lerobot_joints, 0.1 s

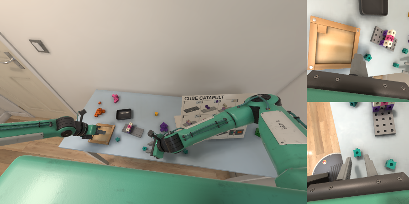R joints 73 22 -122 123 28 -41 46, 330 57 826, 7 57 -82, 99 -14 -1, 32. L joints 97 86 -141 128 61 -27 -129, 380 341 856, 30 -39 -87, -5 -92 40, 0. Torso joints 699. Base. Head 6 50. Camera 130 10 1485, 64 7 -77, 11 -99 0
{"right_j1.pos": 73.0, "right_j2.pos": 22.1, "right_j3.pos": -121.8, "right_j4.pos": 123.0, "right_j5.pos": 27.7, "right_j6.pos": -40.6, "right_j7.pos": 45.8, "right_grip.pos": 29, "left_j1.pos": 96.9, "left_j2.pos": 86.4, "left_j3.pos": -140.5, "left_j4.pos": 128.4, "left_j5.pos": 61.2, "left_j6.pos": -27.2, "left_j7.pos": -129.2, "left_grip.pos": 0, "t1.pos": 698.8, "forward.pos": 0.0, "left.pos": 0.0, "turn_left.pos": 0.0, "pan.pos": 6.3, "tilt.pos": 50.0}

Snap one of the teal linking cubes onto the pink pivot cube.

{"right_j1.pos": 70.5, "right_j2.pos": 19.7, "right_j3.pos": -121.9, "right_j4.pos": 119.4, "right_j5.pos": 26.6, "right_j6.pos": -40.6, "right_j7.pos": 45.3, "right_grip.pos": 29, "left_j1.pos": 96.9, "left_j2.pos": 86.4, "left_j3.pos": -140.5, "left_j4.pos": 128.5, "left_j5.pos": 61.1, "left_j6.pos": -27.2, "left_j7.pos": -129.2, "left_grip.pos": 0, "t1.pos": 698.8, "forward.pos": 0.0, "left.pos": 0.0, "turn_left.pos": 0.0, "pan.pos": 6.3, "tilt.pos": 50.0}
